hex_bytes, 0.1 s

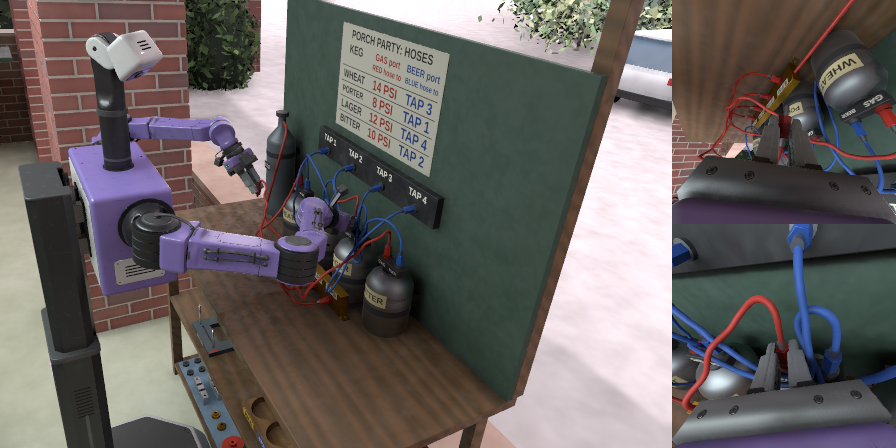R 111 744 1489, 59 40 70, 76 -1 -64, 16. L -200 733 1657, 57 80 -20, 60 -23 77, 17. Base. Camera 984, 4 45 89, 100 -8 0

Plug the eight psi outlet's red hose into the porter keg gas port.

8218007EF7FE826802FF7800800800800800800FFF800800800
